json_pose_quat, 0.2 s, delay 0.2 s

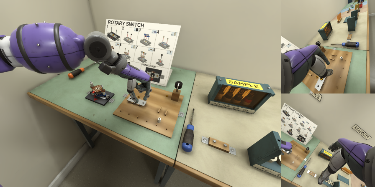R 415 -64 425, 0 0 -100, 100 0 0, 96, tips 15 -12 123, 21 106 124, 4 106 125, -13 107 122. L 467 168 86, -12 -13 -98, -71 70 0, 9, tips 15 -30 124, 15 -64 125, 6 -44 74, -10 -40 66. Base. Head 25 42. Camera 180 35 396, 67 31 -67, 42 -91 0
{"right": {"position": [0.415, -0.064, 0.425], "rotation": [0.001, 0.707, 0.707, -0.001], "gripper": 0.096, "thumb": [0.015, -0.012, 0.123], "index": [0.021, 0.106, 0.124], "middle": [0.004, 0.106, 0.125], "ring": [-0.013, 0.107, 0.122]}, "left": {"position": [0.467, 0.168, 0.086], "rotation": [0.080, 0.385, -0.919, 0.035], "gripper": 0.009, "thumb": [0.015, -0.030, 0.124], "index": [0.015, -0.064, 0.125], "middle": [0.006, -0.044, 0.074], "ring": [-0.010, -0.040, 0.066]}, "base": [0.000, 0.000, 0.000], "head": [0.436, 0.734]}

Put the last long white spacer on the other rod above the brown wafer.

{"left": {"position": [0.462, 0.089, 0.060], "rotation": [0.082, 0.338, -0.937, 0.029], "ring": [-0.010, -0.040, 0.065]}}
